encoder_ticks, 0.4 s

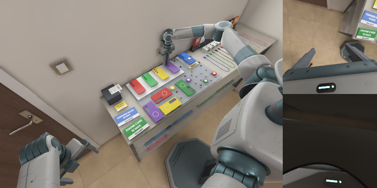R joints 89 54 -99 82 -89 81 -132, 662 -443 56, 0 0 -100, -34 -94 0, 15. L joints -29 126 22 101 119 -74 23, 542 481 253, 0 0 -100, 0 -100 0, 128. Torso joints 722. Base. Camera 270 375 866, 38 -43 -82, -81 -58 -6
3065,2664,926,2978,1032,2966,542,15,1719,3477,2302,3195,3402,1204,2305,128,722,0,0,2048

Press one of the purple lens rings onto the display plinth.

3065,2664,926,2978,1033,2967,542,28,1717,3477,2302,3194,3402,1205,2305,128,723,0,0,2048
